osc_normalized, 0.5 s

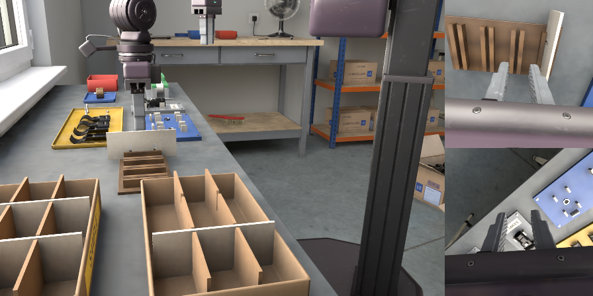R 442 28 232, 0 0 -100, 0 100 0, 30. L 376 486 97, -1 1 -100, 58 -81 -1, 26. Base. Camera -74 1130 298, 37 -88 -31, -92 -39 1

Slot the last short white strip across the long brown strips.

[-0.002, 0.001, -0.001, 0.000, 0.000, 0.000, 0.45, 0.172, -0.178, -0.048, 0.000, -0.001, 0.005, 0.53, 0.000, 0.000, 0.000]
